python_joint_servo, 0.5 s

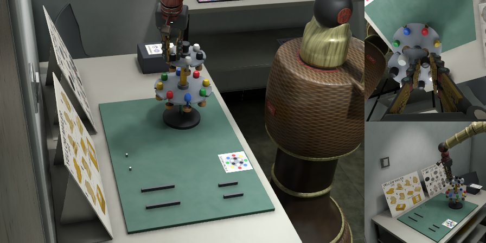R joints -6 6 38 77 -13 68 129, 584 0 291, -12 -23 -97, 90 -45 -1, 22. Torso joints 256. Base. Camera 1055 1434 1146, -27 -76 -60, -95 31 4
arm.servo_j([-0.107, 0.107, 0.666, 1.341, -0.235, 1.180, 2.246])
arm.gripper.move(0.022)
torso.move(0.256)
base.move(0.000, 0.000, 0.000)

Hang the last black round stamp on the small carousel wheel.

arm.servo_j([-0.105, 0.107, 0.667, 1.342, -0.235, 1.179, 2.245])
arm.gripper.move(0.034)
